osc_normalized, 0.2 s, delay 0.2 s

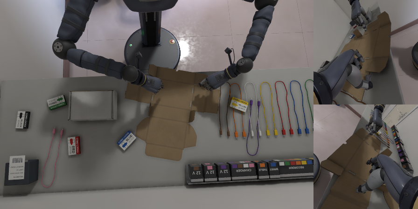R 480 -26 865, 0 -1 -100, 25 97 -1, 60, tips 15 -5 125, 15 97 126, 6 44 74, -10 40 67, -21 39 59. L 486 270 835, 5 -16 -98, -31 93 -17, 30, tips 16 -16 107, 16 -78 107, 7 -43 74, -10 -40 66, -21 -39 59. Base. Camera 712 -42 1778, -14 2 -99, 9 100 1

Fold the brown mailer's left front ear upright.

[-0.007, 0.001, -0.009, 0.000, 0.000, 0.000, -0.25, 0.000, 0.000, 0.000, 0.000, 0.000, 0.000, 0.000, 0.000, 0.000, 0.000, 0.000, 0.000, 0.000, 0.000, 0.000, -0.006, 0.000, -0.008, -0.011, -0.002, 0.001, 0.40, 0.000, 0.000, 0.000, 0.000, 0.000, 0.000, 0.000, 0.000, 0.000, 0.000, 0.000, 0.000, 0.000, 0.000, 0.000, 0.000, 0.000, 0.000]
